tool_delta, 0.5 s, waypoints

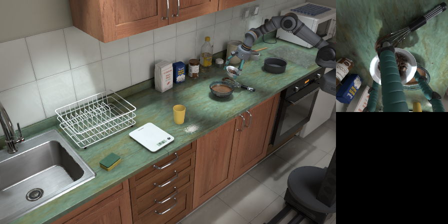R 452 1012 1978, -30 95 11, 89 32 -31, 105. Base. Camera 2041, 0 56 83, 100 0 0

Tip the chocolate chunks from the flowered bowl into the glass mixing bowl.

R414440520537500500485 B500500500
